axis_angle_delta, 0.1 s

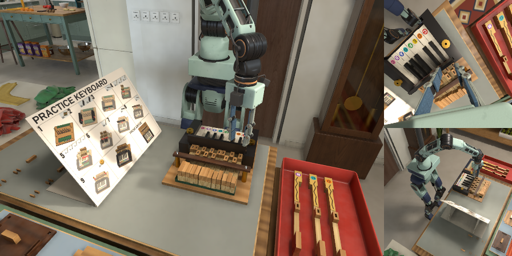R 485 223 138, 1 1 -100, 35 94 1, 40. Base. Camera 1144 308 579, -79 -30 -54, -35 94 0

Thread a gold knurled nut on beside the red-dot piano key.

position: -2.9 1.8 0.0; rotation: 0.00 0.00 1.00 23.0
